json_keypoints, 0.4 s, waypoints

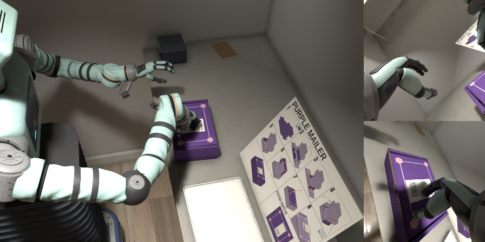R 542 35 935, -10 -6 -99, 86 50 -12, 48, tips 13 9 104, 17 70 105, 3 69 105. L 515 231 1026, 86 -8 -50, -49 10 -87, 48, tips 12 -9 104, 20 -69 106, 5 -69 105. Base. Camera 360 -796 1956, 13 65 -75, 98 -20 0
{"right": {"points": [554.4, 41.7, 1054.3, 513.0, 18.1, 939.1, 571.0, 52.1, 931.2], "thumb": [12.6, 9.0, 104.3], "index": [17.4, 69.7, 105.0], "middle": [3.3, 69.1, 104.8]}, "left": {"points": [411.1, 239.9, 1085.3, 498.1, 233.8, 996.1, 531.4, 227.3, 1054.9], "thumb": [12.3, -8.7, 104.4], "index": [20.4, -69.0, 105.5], "middle": [5.3, -69.4, 105.0]}, "base": [0.0, 0.0, 0.000]}

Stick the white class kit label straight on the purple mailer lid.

{"right": {"points": [537.4, 43.5, 1060.8, 495.2, 19.5, 946.0, 553.0, 53.5, 937.6], "thumb": [12.7, 9.1, 104.4], "index": [17.7, 69.5, 105.1], "middle": [3.5, 69.3, 105.2]}, "left": {"points": [412.3, 240.3, 1084.8, 499.2, 234.1, 995.6, 532.6, 227.7, 1054.4], "thumb": [12.4, -8.6, 104.4], "index": [20.4, -69.2, 105.5], "middle": [5.3, -69.5, 104.9]}}
